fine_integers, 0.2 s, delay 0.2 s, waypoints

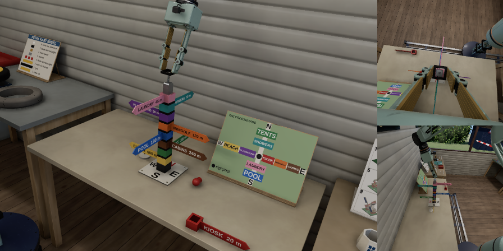R 549 -683 507, -37 0 -93, 0 100 0, 46. Camera -446 -1372 839, 78 45 -44, 53 -84 8
54895,-68339,50686,-49,-27576,-14,4645

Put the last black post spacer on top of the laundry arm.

54781,-68389,46663,-25,-27611,36,3355
